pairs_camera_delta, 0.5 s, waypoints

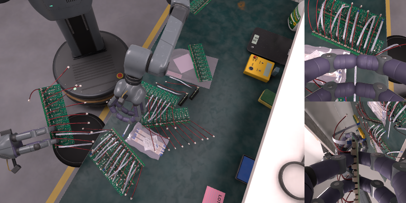R -351 118 824, 94 -24 26, -26 3 97, 0, tips 22 -6 174, 22 9 175, -22 10 174, -22 -6 174. L -107 65 919, -22 77 60, -91 -39 16, 0, tips 22 9 156, 22 -7 155, -22 -8 156, -22 8 155. Camera 1006, 1 -39 -92

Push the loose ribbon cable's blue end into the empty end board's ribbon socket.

R: position x=+0 y=+0 z=+0 thumb thumb_x=+0 thumb_y=+39 thumb_z=-28 index index_x=-1 index_y=-54 index_z=-46 middle middle_x=-1 middle_y=-53 middle_z=-43 ring ring_x=-1 ring_y=+49 ring_z=-41 | L: position x=-3 y=+16 z=+29 rotation rx=+9.2 ry=+3.8 rz=-1.5 grip=+7 thumb thumb_x=+0 thumb_y=+6 thumb_z=+0 index index_x=+0 index_y=-7 index_z=+0 middle middle_x=+0 middle_y=-7 middle_z=+0 ring ring_x=+0 ring_y=+6 ring_z=+0
